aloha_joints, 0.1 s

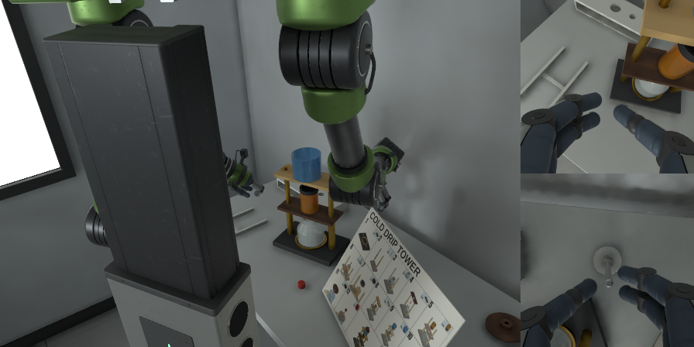R joints -3 22 59 37 -61 96, 643 -144 856, 16 -8 -98, -33 -94 2, 22, tips 0 -19 145, 12 20 146, -12 19 146. L joints 5 -27 122 46 -72 66, 420 170 971, 58 0 -82, 0 -100 0, 12, tips 0 15 145, 12 -14 146, -12 -14 147. Torso joints 767. Base. Camera -574 -484 1690, 74 46 -48, 48 -87 -10
[0.092, -0.463, 2.137, 0.799, -1.251, 1.156, 0.10, 0.000, 0.015, 0.145, 0.012, -0.014, 0.146, -0.012, -0.014, 0.147, -0.055, 0.376, 1.022, 0.650, -1.057, 1.668, 0.17, 0.000, -0.019, 0.145, 0.012, 0.020, 0.146, -0.012, 0.019, 0.146, 0.767, 0.000, 0.000, 0.000]

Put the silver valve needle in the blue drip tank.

[0.091, -0.462, 2.137, 0.798, -1.251, 1.157, 0.10, 0.000, 0.016, 0.145, 0.012, -0.015, 0.147, -0.012, -0.015, 0.147, -0.055, 0.376, 1.022, 0.650, -1.057, 1.668, 0.07, 0.000, -0.013, 0.143, 0.012, 0.015, 0.145, -0.012, 0.013, 0.145, 0.767, 0.000, 0.000, 0.000]
